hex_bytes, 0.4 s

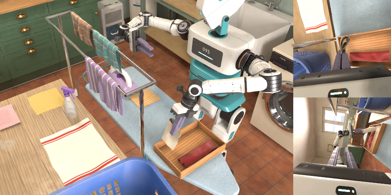R 15 845 1335, 58 0 -81, 0 100 0, 27. L 122 1061 971, -32 94 -14, 77 34 55, 3. Base. Camera 2102, 0 66 76, 100 1 0

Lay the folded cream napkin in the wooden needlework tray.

800800800800800800CA277488CA4797873D812FFF800800800
